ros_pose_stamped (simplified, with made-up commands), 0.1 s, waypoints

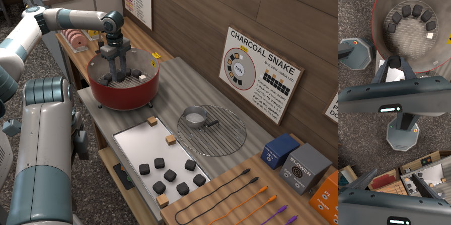R 380 -81 442, 0 0 -100, 0 100 0, 128. L 383 579 256, 1 -1 -100, 65 76 0, 43. Base. Camera 578 -453 1034, 3 72 -70, 100 -1 3
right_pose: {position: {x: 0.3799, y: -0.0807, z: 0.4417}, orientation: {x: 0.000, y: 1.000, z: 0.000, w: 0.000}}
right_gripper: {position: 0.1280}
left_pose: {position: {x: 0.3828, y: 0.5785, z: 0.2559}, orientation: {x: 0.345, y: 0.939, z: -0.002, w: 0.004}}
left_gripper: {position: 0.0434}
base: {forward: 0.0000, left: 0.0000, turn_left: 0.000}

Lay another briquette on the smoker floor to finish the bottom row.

right_pose: {position: {x: 0.3800, y: -0.0810, z: 0.4418}, orientation: {x: 0.000, y: 1.000, z: -0.001, w: 0.000}}
left_pose: {position: {x: 0.3230, y: 0.6189, z: 0.1759}, orientation: {x: 0.330, y: 0.944, z: -0.001, w: 0.000}}
left_gripper: {position: 0.0344}
base: {forward: 0.0007, left: 0.0003, turn_left: 0.000}
